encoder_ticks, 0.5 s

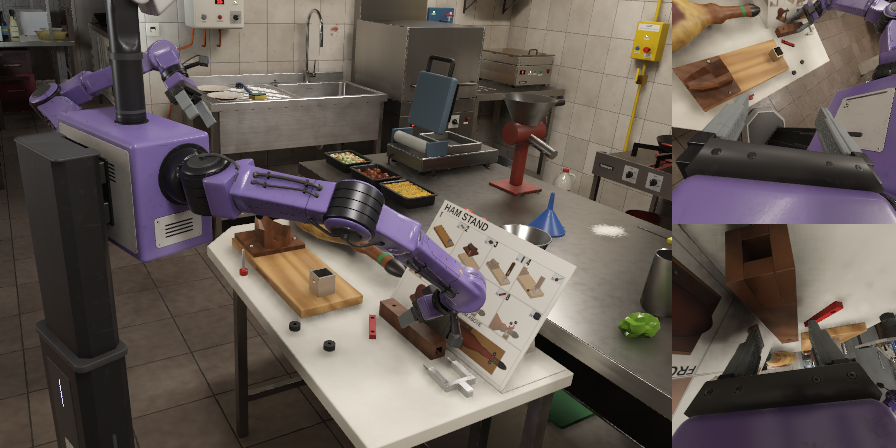R joints 104 72 31 68 149 73 40, 471 -476 57, 21 67 -71, -95 30 0, 66. L joints 143 89 69 132 115 88 -29, 340 177 425, 7 -73 -68, -81 -44 40, 94. Torso joints 792. Base. Camera -543 -1146 774, 68 63 -38, 69 -72 4
3228,2865,2397,2818,3743,2883,2504,66,3673,3058,2833,3547,3357,3046,1721,94,792,0,0,2048

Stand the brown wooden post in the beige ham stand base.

3172,2857,2444,2811,3752,2863,2504,66,3673,3058,2833,3546,3358,3046,1721,94,792,0,0,2048
